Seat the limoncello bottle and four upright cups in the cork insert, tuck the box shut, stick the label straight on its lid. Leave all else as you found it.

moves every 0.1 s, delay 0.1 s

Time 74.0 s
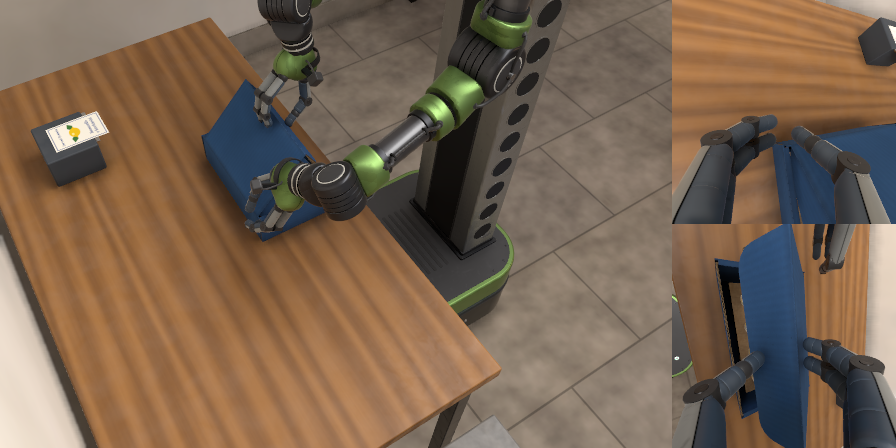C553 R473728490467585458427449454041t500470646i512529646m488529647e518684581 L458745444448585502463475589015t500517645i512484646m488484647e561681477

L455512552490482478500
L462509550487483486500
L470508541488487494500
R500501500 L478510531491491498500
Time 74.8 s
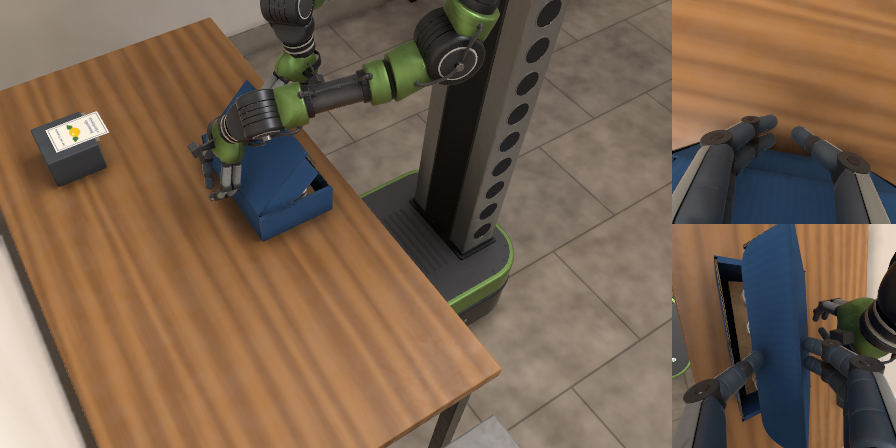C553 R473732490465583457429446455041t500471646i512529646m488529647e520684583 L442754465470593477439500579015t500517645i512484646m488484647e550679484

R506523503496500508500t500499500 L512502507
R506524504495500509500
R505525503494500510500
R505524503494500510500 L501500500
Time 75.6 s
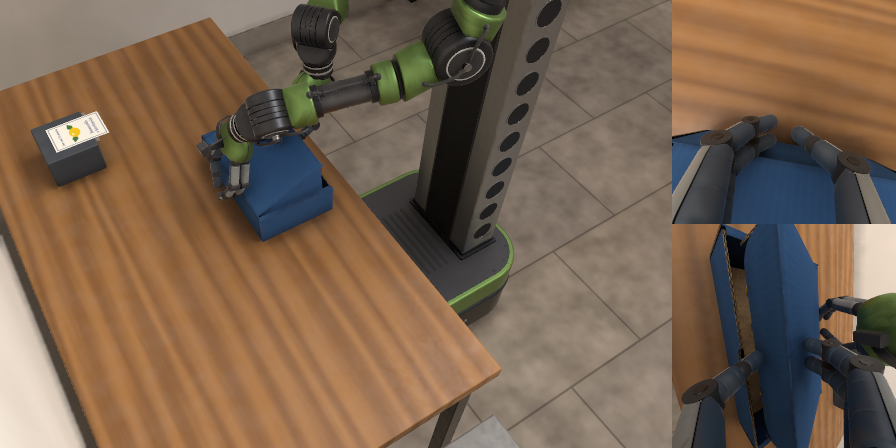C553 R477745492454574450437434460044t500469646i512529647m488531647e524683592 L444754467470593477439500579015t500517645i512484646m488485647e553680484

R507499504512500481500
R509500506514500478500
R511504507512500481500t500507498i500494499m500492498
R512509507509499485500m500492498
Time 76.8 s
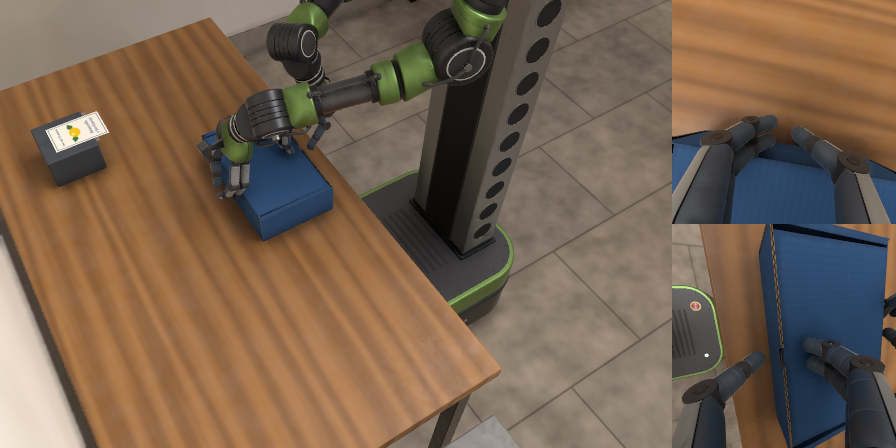C553 R482753496478591466422463450043t500470645i512529646m488532647e519684582 L445754467470593477439500579016t500517645i512484646m488484647e553680484

Rm500491500 Lm500501500
hold
R502498501t500497500i500503500m500494500 L499495500t500498499i500501499m500502499
R503490502 L497487499t500495499i500504499m500504499
R503478502 L497477497500501500500t500493497i500506498m500506498
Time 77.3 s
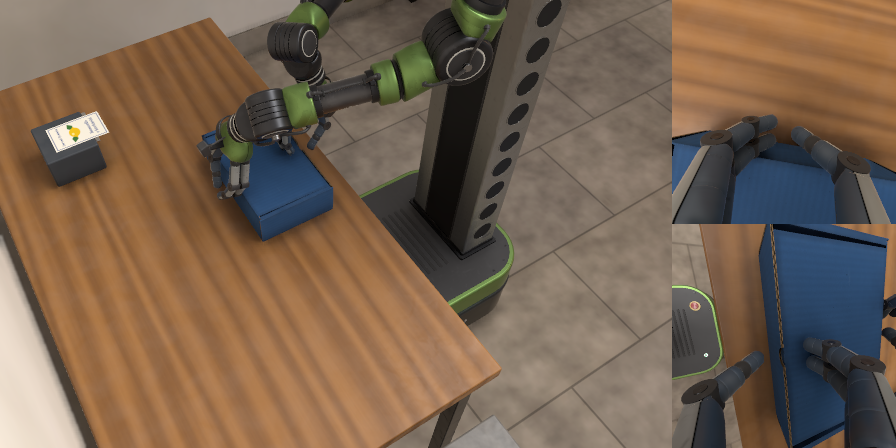C553 R483753496479592466421463450044t500468645i512531646m488529647e519684583 L444753467470593478439499579013t500515645i512485646m488485646e553680484

R502468502m500499500 L499470495501502498500t500493497
R498469501497499500500m500504500 L506468494503505495500t500503501i500498501m500498501
R490479499491497500500m500505500 L517470494505510491500
R478489496483494502500 L527473494506514487500t500506503
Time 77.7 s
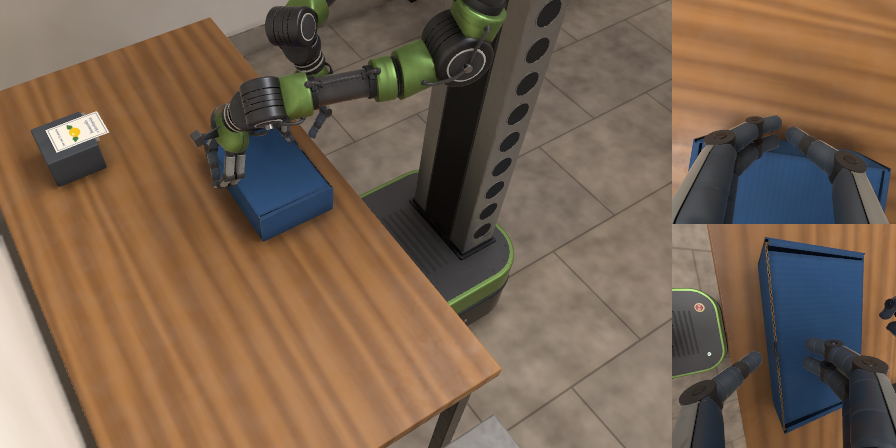C553 R482743496480590462422462450046t500467645i512531646m488530647e520684584 L445743465473595482444500583009t500513644i512487646m488487646e553680483

R466496495476493505500 L535474494507516485500
R453498499471493510500 L537475494507517485500
R441497507470496514500 L536476494507516486500
R431496514474503513500 L531480496506514488500
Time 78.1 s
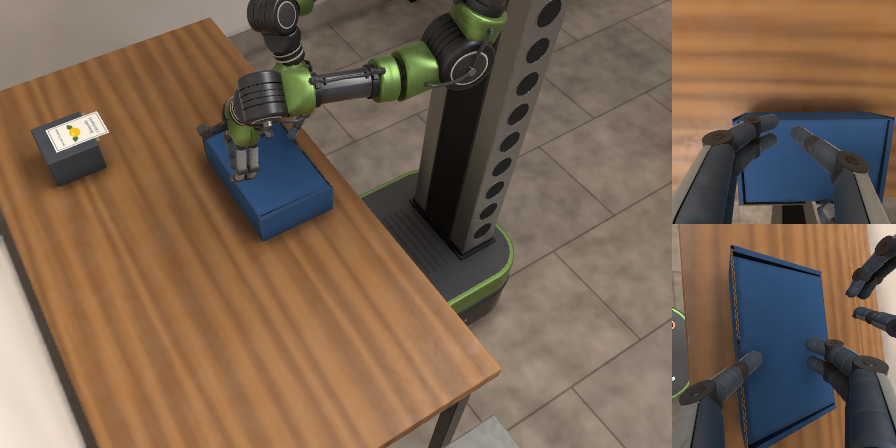C553 R467742494477573435429442459047t500467645i512532646m488532647e524683588 L457735463487599493460501592013t500516646i512486646m488486647e553679481

R424497518483514506500 L524484497504511491500
R424499518493525495500 L516490498502508494500
R428500516502533483500
R430502516508535478500
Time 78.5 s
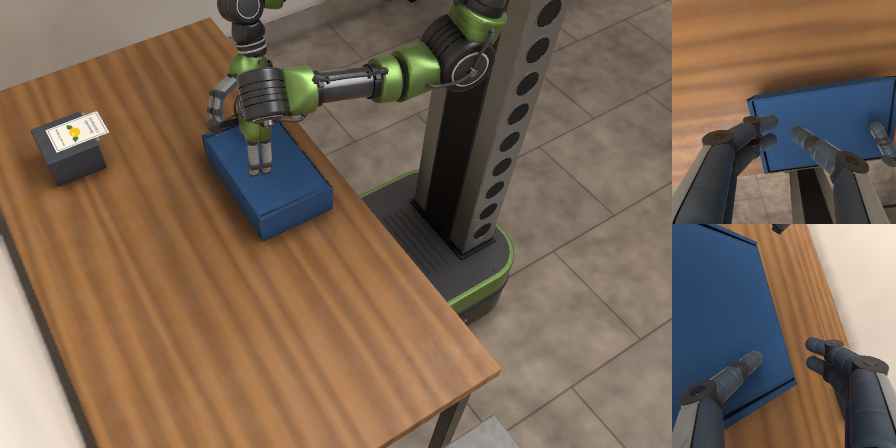C553 R441741500463565433422440485047t500467645i512532646m488532647e519684583 L464731462494600498470500596013t500516646i512486646m488486647e552679480

R430505517510534481500
R427509518509529492500
R425514519507521506500
R427517520506511518500 L502499501
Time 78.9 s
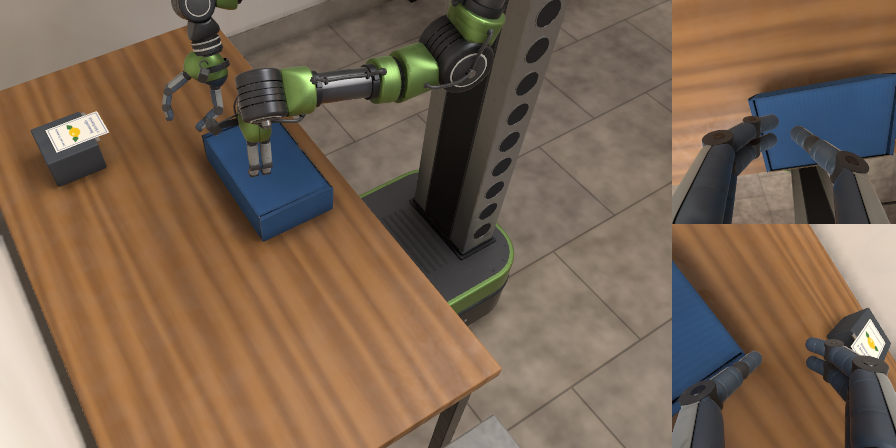C553 R416745506453576455413451509047t500467645i512532646m488532647e502681574 L464731462495600498471500596013t500516646i512486646m488486647e552679479

R431518521506502528500
R439516520508495534500
R449514519510489537500
R461510516511485536500
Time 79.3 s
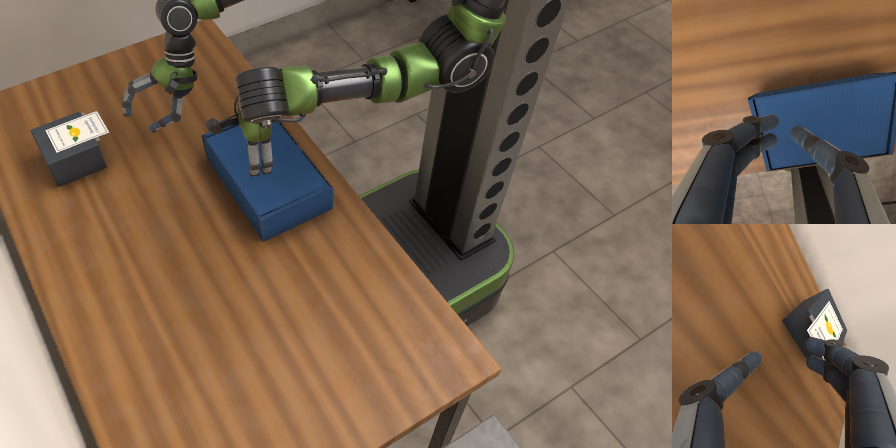C553 R392750512430558459435424503047t500467645i512532646m488532647e495680572 L464730462495600498471500596013t500516646i512486646m488486647e552679480

R473507512511484532500
R484504508510486526500
R492502505508489520500
R497501503506492513500
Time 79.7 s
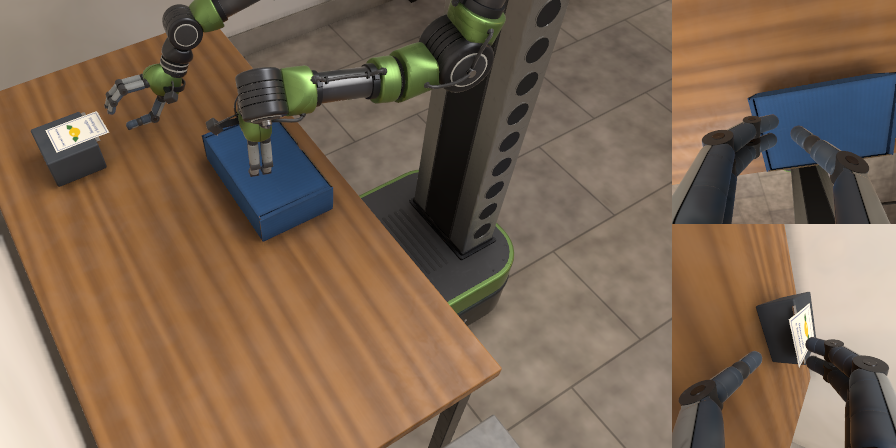C553 R384752516421539452464408485047t500467645i512532646m488532647e494679572 L464731462495600498471500596013t500516646i512486646m488486647e552679480

hold
hold
hold
hold
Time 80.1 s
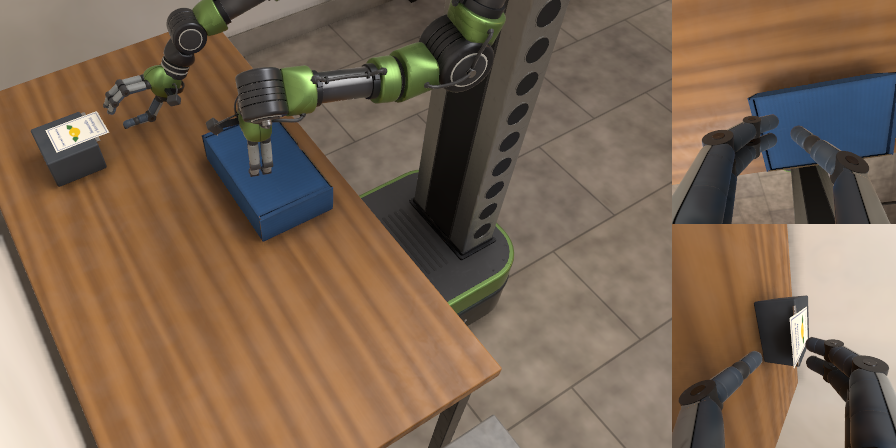C553 R384752516421536450470407481047t500467645i512532646m488532647e495679573 L464731462495600498471500596013t500516646i512486646m488486647e552679479

hold
R495499497500500501500t500504500i500496500m500496500
R488499494t500505500m500495500
R483499491t500505500i500496500m500495500
R482500490499500501500t500505500i500496500m500495500
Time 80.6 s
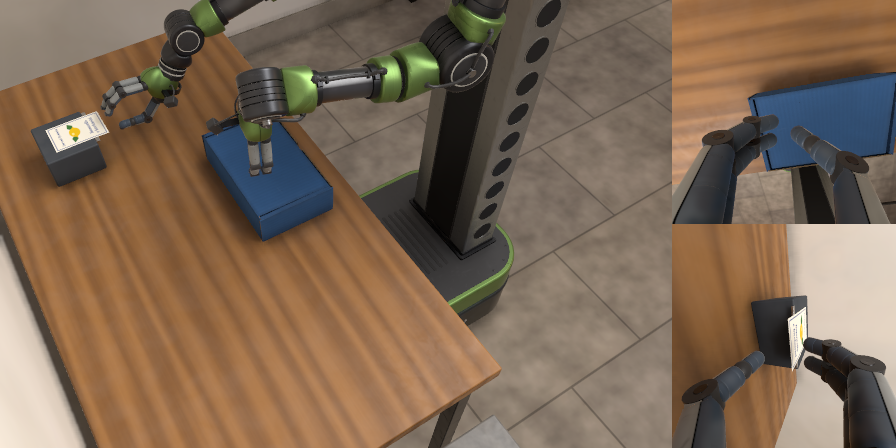C553 R381752514421535450471406481040t500471645i512528646m488528647e491678571 L464730462495600498471500596013t500516646i512486646m488486647e552679479

R483501490t500505500i500496500m500495500
R486501491t500505500i500496500m500495500
R491500494t500505500i500496501m500495500
Rt500505500i500496501m500495500
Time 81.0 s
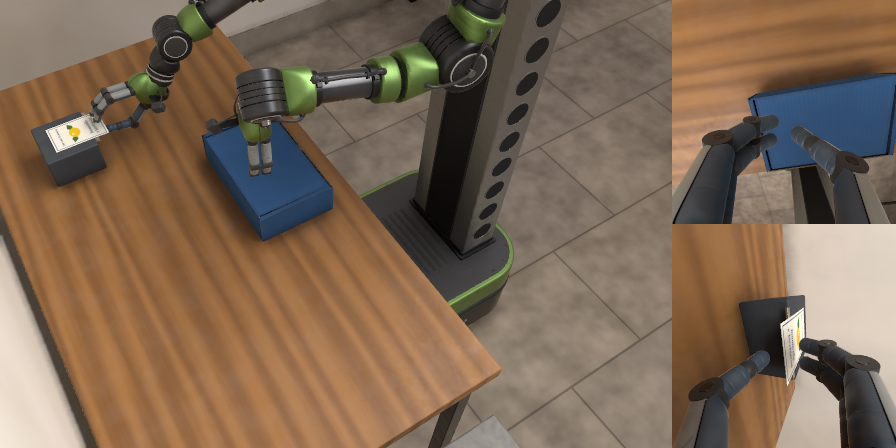C553 R375753511421534450471406482029t500477645i512524646m488522647e483675567 L464731462495600498471500596013t500516646i512486646m488486647e552679480

R500499499t500505500i500496500m500495500
Rt500505500i500494500m500495500
Rt500505500i500494500m500495500
Rt500505500i500495500m500495500
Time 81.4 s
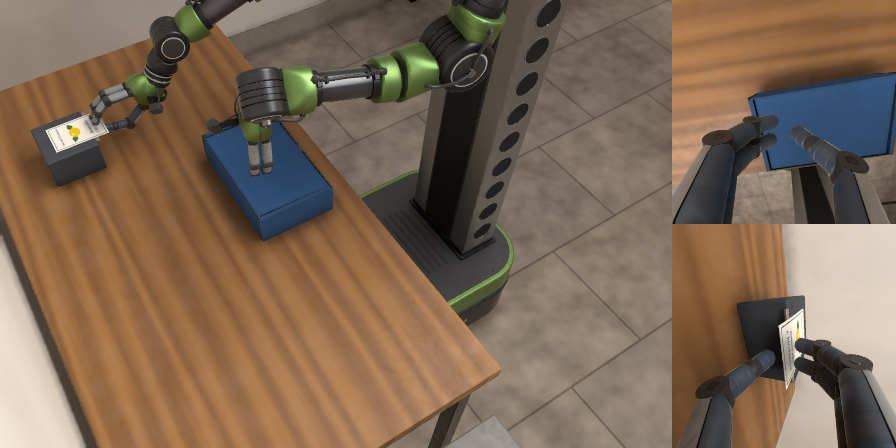C553 R375753511421534450471406482017t500483645i512518647m488517647e483674567 L464731462495600498471500596013t500516646i512486646m488486647e552679480

Rt500505500i500494500m500495500
Rt500505500i500494500m500495500
Rt500505500i500494500m500495500
Rt500505500i500494500m500494500
